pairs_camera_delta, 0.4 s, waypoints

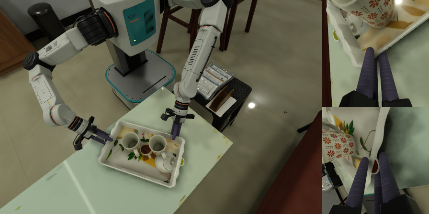R -261 164 737, 66 53 52, -59 80 -6, 28. L 67 148 740, -17 93 34, -71 -35 61, 14. Camera 742, -3 -51 -86

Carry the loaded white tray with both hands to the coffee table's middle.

R: position x=-31 y=+12 z=-51 rotation rx=+0.1 ry=-1.4 rz=-2.2 grip=-9 | L: position x=-30 y=-1 z=-47 rotation rx=-2.9 ry=-2.1 rz=-2.3 grip=-14
